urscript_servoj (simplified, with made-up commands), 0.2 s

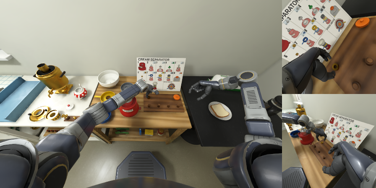R joints 69 59 -59 68 98 -94 -27, 471 -343 232, -30 49 -82, 85 52 0, 32, tips 15 14 124, 15 79 125, 6 44 74, -10 40 66, -21 39 60. L joints -2 53 -62 50 31 -49 23, 611 -69 60, 0 0 -100, -88 47 0, 46, tips 15 -17 124, 24 -77 125, 6 -78 125, -10 -40 66, -22 -39 60. Torso joints 597. Base. Head 0 52. Camera 109 -2 711, 61 0 -79, 0 -100 0
right: servoj([1.2021, 1.0380, -1.0229, 1.1796, 1.7062, -1.6320, -0.4655])
right: rq_move(169)
right: set_thumb([0.015, 0.014, 0.124])
right: set_index([0.015, 0.079, 0.125])
right: set_middle([0.006, 0.044, 0.074])
right: set_ring([-0.010, 0.040, 0.066])
right: set_little([-0.021, 0.039, 0.060])
left: servoj([-0.0345, 0.9178, -1.0897, 0.8702, 0.5483, -0.8510, 0.3981])
left: rq_move(134)
left: set_thumb([0.015, -0.017, 0.124])
left: set_index([0.024, -0.077, 0.125])
left: set_middle([0.006, -0.078, 0.125])
left: set_ring([-0.010, -0.040, 0.066])
left: set_little([-0.022, -0.039, 0.060])
set_torso([0.597])
set_base([0.000, 0.000, 0.0000])
set_head([-0.0009, 0.9085])

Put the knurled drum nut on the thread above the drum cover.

right: rq_move(170)
right: set_ring([-0.010, 0.041, 0.066])
right: set_little([-0.021, 0.039, 0.059])
left: servoj([-0.0505, 0.9049, -1.0872, 0.8275, 0.5449, -0.8104, 0.3911])
left: rq_move(133)
left: set_thumb([0.015, -0.016, 0.124])
left: set_little([-0.021, -0.039, 0.059])
set_base([0.000, 0.000, 0.0001])
set_head([0.0018, 0.9085])
